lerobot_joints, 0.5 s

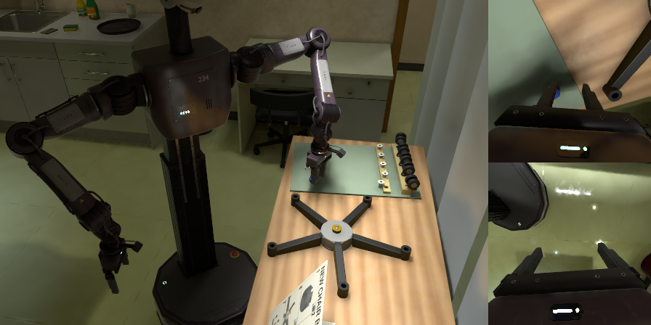R joints 70 79 -121 108 -41 -17 -128, 287 -381 1, 0 0 -100, 87 -50 0, 110. L joints 61 99 -103 119 -50 -15 -53, 248 428 75, 1 0 -100, 40 -92 0, 50. Torso joints 828. Base. Camera 1361 -419 1127, -74 35 -58, 45 89 -4
{"right_j1.pos": 70.1, "right_j2.pos": 78.5, "right_j3.pos": -121.5, "right_j4.pos": 107.7, "right_j5.pos": -41.1, "right_j6.pos": -17.4, "right_j7.pos": -127.8, "right_grip.pos": 100, "left_j1.pos": 61.1, "left_j2.pos": 99.3, "left_j3.pos": -103.2, "left_j4.pos": 118.9, "left_j5.pos": -49.6, "left_j6.pos": -14.8, "left_j7.pos": -53.0, "left_grip.pos": 45, "t1.pos": 828.0, "forward.pos": 0.0, "left.pos": 0.0, "turn_left.pos": 0.0}

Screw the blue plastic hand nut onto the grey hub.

{"right_j1.pos": 70.1, "right_j2.pos": 78.5, "right_j3.pos": -121.4, "right_j4.pos": 107.6, "right_j5.pos": -41.2, "right_j6.pos": -17.4, "right_j7.pos": -127.7, "right_grip.pos": 100, "left_j1.pos": 58.8, "left_j2.pos": 107.2, "left_j3.pos": -108.2, "left_j4.pos": 120.8, "left_j5.pos": -42.2, "left_j6.pos": -14.4, "left_j7.pos": -52.1, "left_grip.pos": 45, "t1.pos": 827.8, "forward.pos": 0.0, "left.pos": 0.0, "turn_left.pos": 0.0}
